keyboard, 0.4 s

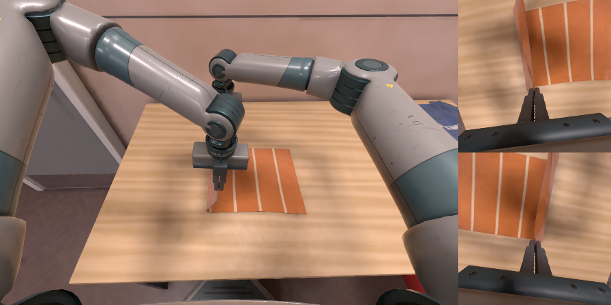R -34 504 523, -8 100 0, -100 -8 -2, 4. L -29 487 277, -7 100 0, 100 7 1, 3. Base. Head 0 50. Camera 1433, 0 77 64, 100 0 0

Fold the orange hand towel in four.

R> x4 L> z3 B 1 -111 0.0
